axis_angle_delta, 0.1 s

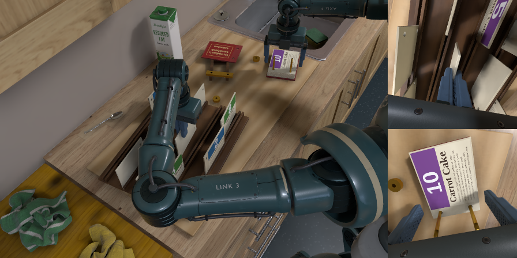R 593 -63 64, 0 0 -100, -67 -74 0, 101. L 432 373 121, 1 0 -100, 75 66 1, 2. Base. Camera -187 559 878, 61 -22 -76, -43 -90 -8

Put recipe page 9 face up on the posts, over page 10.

right position: -0.3 0.4 2.8; rotation: 0.59 0.20 0.78 3.3
left position: 0.0 0.0 3.7; gripper: 0.0
base: 0.0 0.0 0.0
